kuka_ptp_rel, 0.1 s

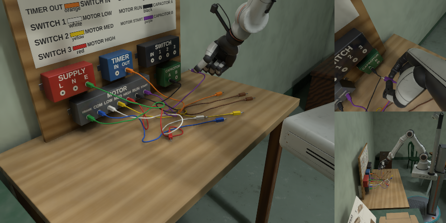R joints 1 30 118 102 15 -47, 682 102 107, 18 69 -70, 72 -58 -39, 0, tips 26 51 154, 26 79 157, 9 64 89, -14 62 79, -31 60 72. Torso joints 576. Base. Camera -189 637 497, 79 -37 -48, -44 -90 -4

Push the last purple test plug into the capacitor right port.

PTP_REL {A1 -1.60, A2 0.53, A3 -1.13, A4 5.94, A5 -4.61, A6 0.56}
